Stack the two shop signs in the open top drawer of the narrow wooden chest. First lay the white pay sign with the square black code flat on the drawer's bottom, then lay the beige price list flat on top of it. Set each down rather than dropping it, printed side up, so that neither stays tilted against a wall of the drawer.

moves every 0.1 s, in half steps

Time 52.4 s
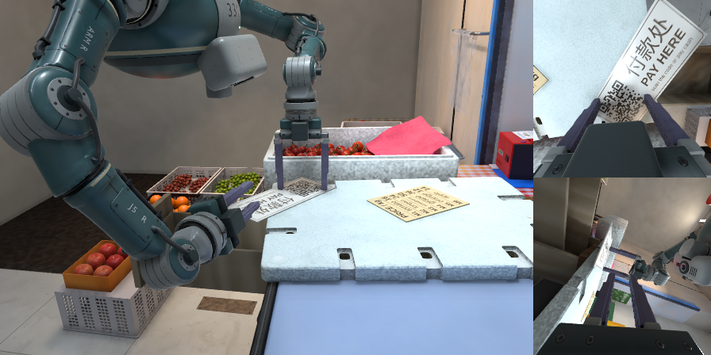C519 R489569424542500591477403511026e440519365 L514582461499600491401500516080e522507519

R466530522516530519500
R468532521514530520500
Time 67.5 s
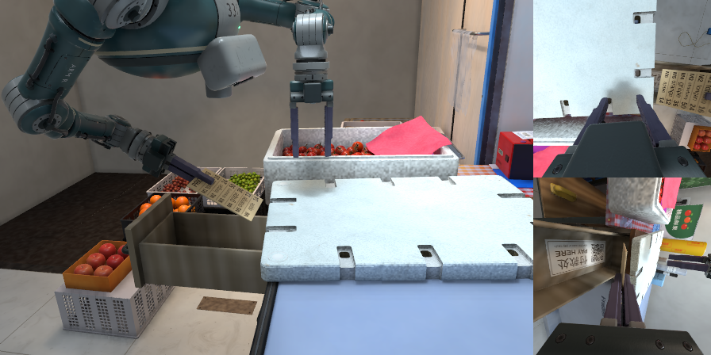C519 R467582465584551481550414489002e404526428 L519563457499600491400499502052e525498517

R536592492505500520500
R538590491506500517500
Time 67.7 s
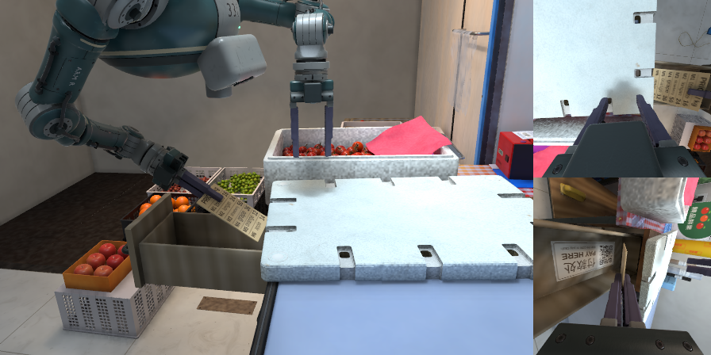C519 R470591464580557482556418488002e407529430 L519563457499600491400499502052e525498517

R536584492505500515500
R528568494503500512500
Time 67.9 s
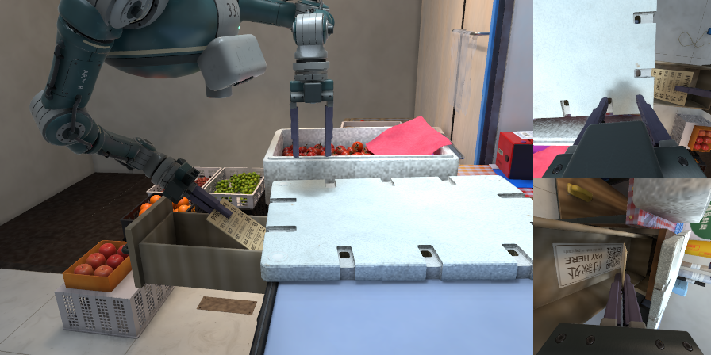C519 R474601464577562483560421486002e412532431 L519563457499600492400499502052e525498517

R520552495
R514536496502500504500
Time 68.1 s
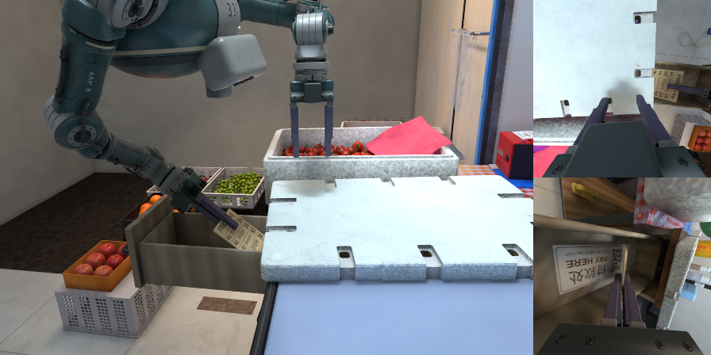C519 R477606463575564483562423486002e416534432 L519563457499600492400499502052e525498517

R510524498
R504512500
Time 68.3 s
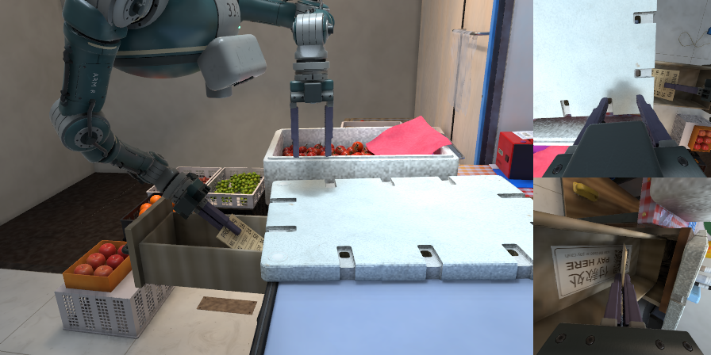C519 R478609463575564483563424486002e418535433 L519563457499600491400499502052e525498517

R502504499
hold
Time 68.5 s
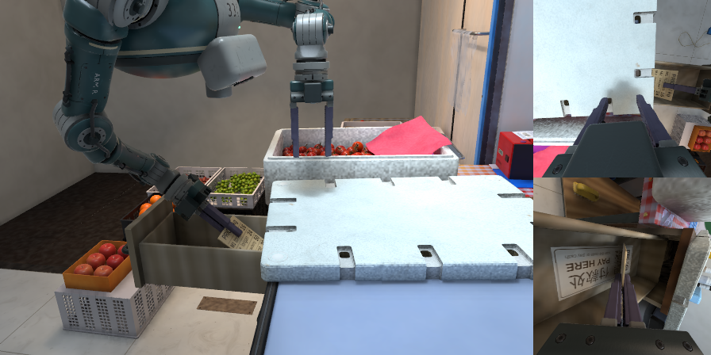C519 R478610463575564483563424486002e418536433 L519563457499600491400499502052e525498517

hold
R500502500500500500540
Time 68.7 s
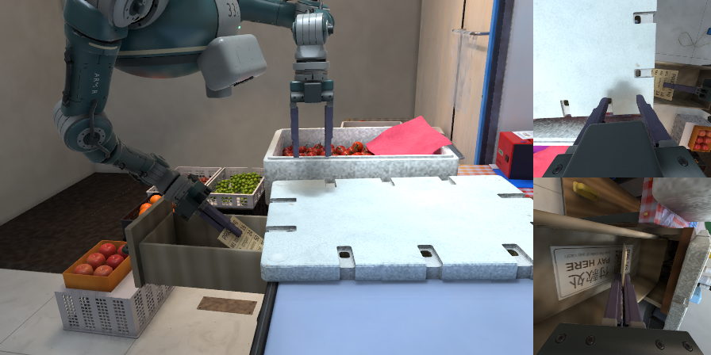C519 R478610463575564483563424486002e418536433 L519563457499600491400499502052e525498517

R501502502500500500540
R503502501500500500540
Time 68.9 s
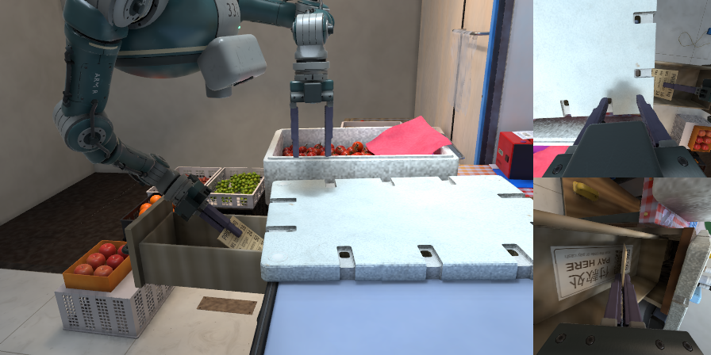C519 R478610463575564483563423486006e418536433 L519563457499600491400499502052e525498517

R504502500500500500540
R504504498500500500540
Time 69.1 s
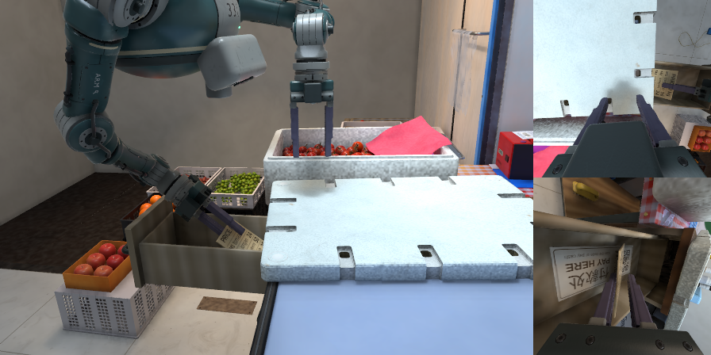C519 R479610463575564483563423486024e419536433 L519563457499600491400499502052e525498517

R502504499500500500540
R502502499500500500540
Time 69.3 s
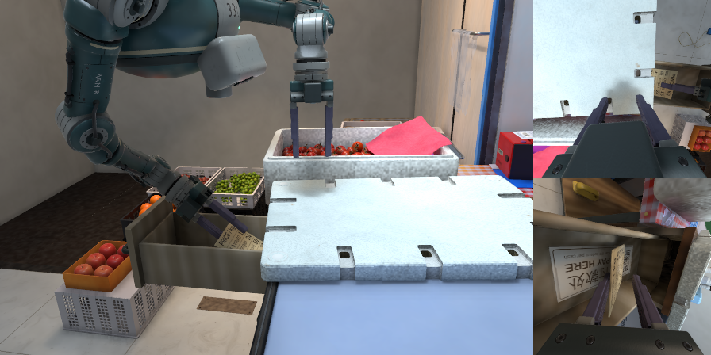C519 R479611463575564483563423486042e419536433 L519563457499600491400499502052e525498517

R504500498500500500538
R504502498
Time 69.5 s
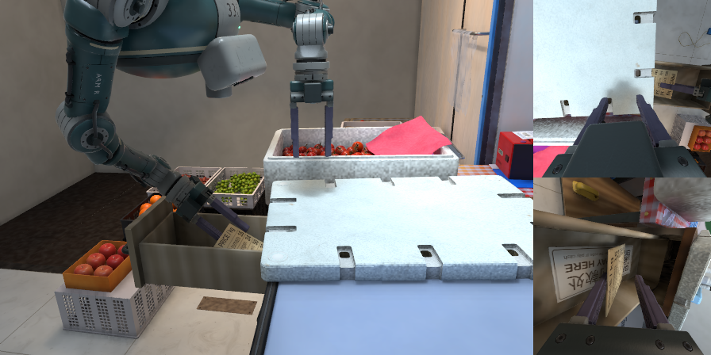C519 R479611463575564483563423486051e419536433 L519563457499600491400499502052e525498517

R502506499
R503518501501500506500
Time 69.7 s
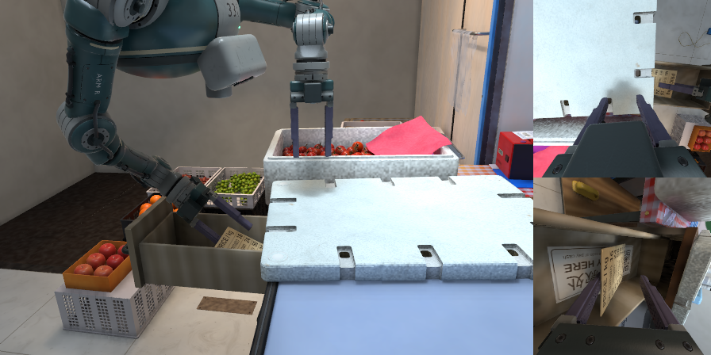C519 R479611462575564483563423486069e420536433 L519563457499600491400499502052e525498517

R501530502504500514500
R496536502504500518500
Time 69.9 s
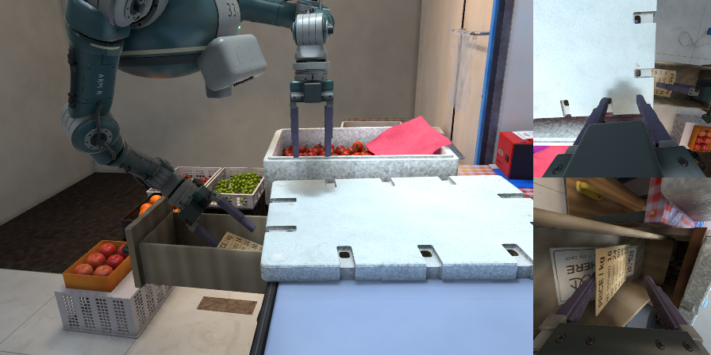C519 R480614463572568484566426485080e421537434 L519563457499600491400499502052e525498517

R492532502505500520500
R486522504505500520500e499500498
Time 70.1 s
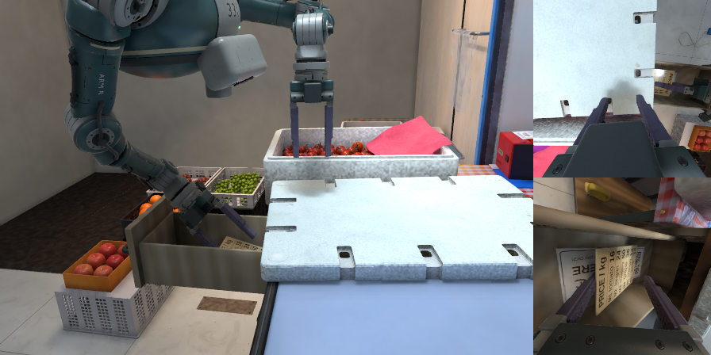C519 R479618463567573485571431484080e422537434 L519563457499600491400499502052e525498517

R480512505504500518500
R478508504504500518500
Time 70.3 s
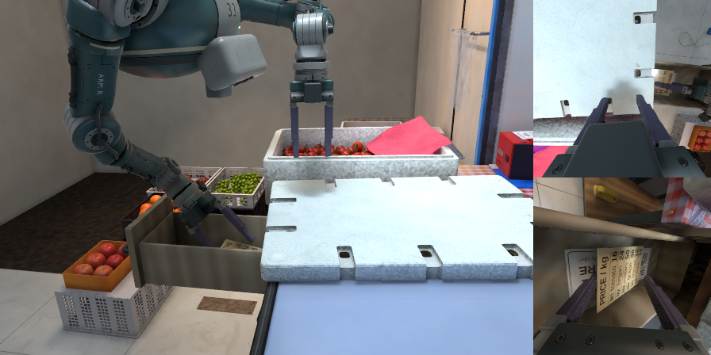C519 R477619463562577486575437483080e421536434 L519563457499600491400499502052e525498517

R478506504504500518500
R482504504505498515500
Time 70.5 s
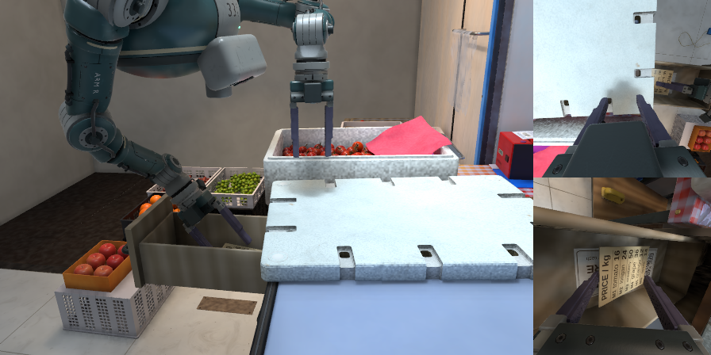C519 R474620464557581487579442482080e419535434 L519563457499600491400499502052e525498517

R485500505503498512500
R490482502
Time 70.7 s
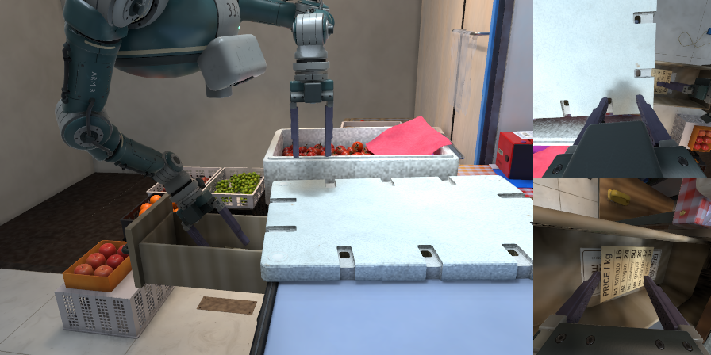C519 R473620464553584489582446482080e418535434 L519563457499600491400499502052e525498517

R496458502499502498500
R504432498497502488500
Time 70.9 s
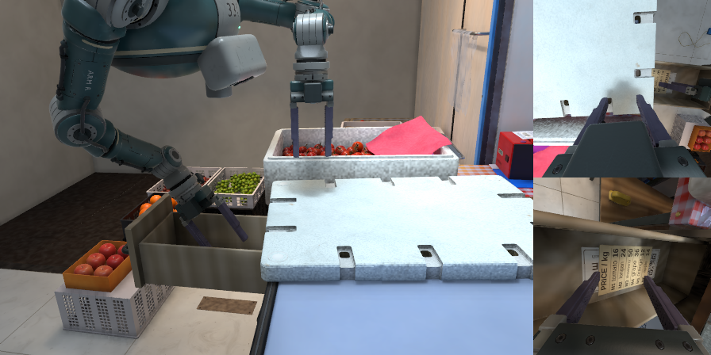C519 R472616464553584488582446482080e415533434 L519563457499600491400499502052e525498517

R507410497495500480500
R504396498494500478500
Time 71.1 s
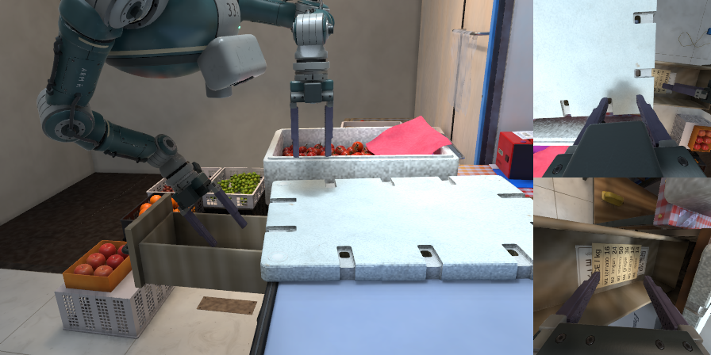C519 R473607464558581487579441482080e410530433 L519563457499600491400499502052e525498517

R496388500495500480500
R490388502495500485500e457464487
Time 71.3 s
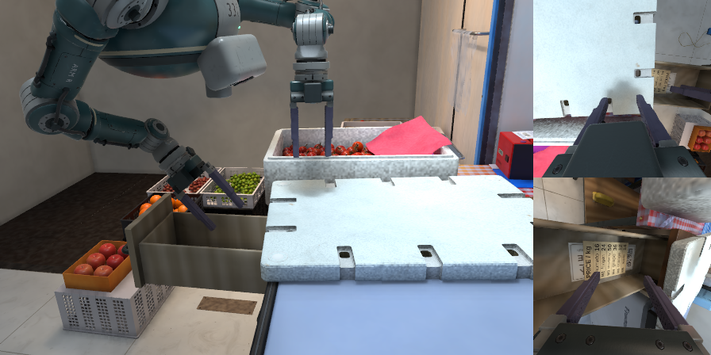C519 R473595464563576487575435483080e405526432 L519563457499600491400499502052e525498517

R488388503497500488500e468474479
R488398503498502490500e482490475
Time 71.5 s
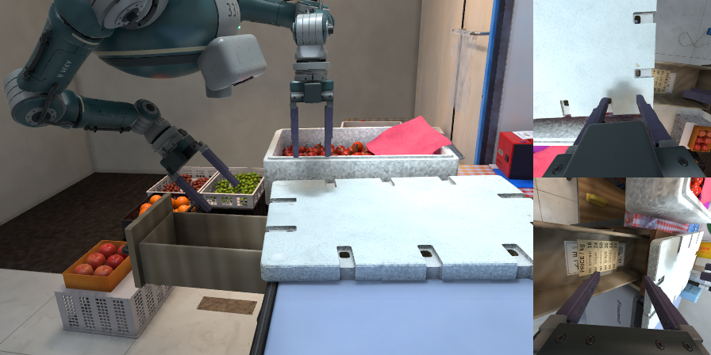C519 R471584464566574486572433484080e401523430 L519563457499600491400499502052e525498517

R487414501496502491500e492500477
R492450502e499502487
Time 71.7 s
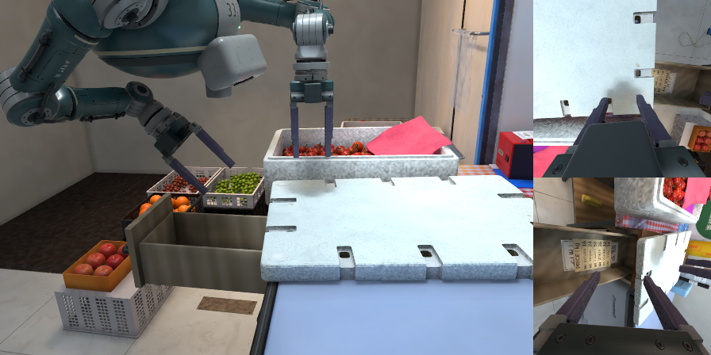C519 R470574465568572485570431484080e400522427 L519563457499600491400499502052e525498517

R498482501498500496500
hold
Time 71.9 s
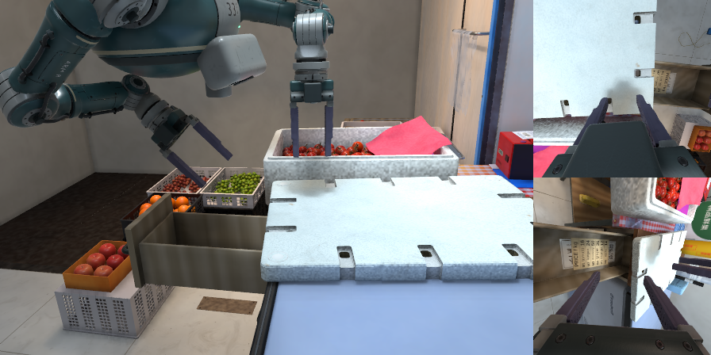C519 R469572465569571485570430485080e400522427 L519563457499600491400499502052e525498517

hold
hold
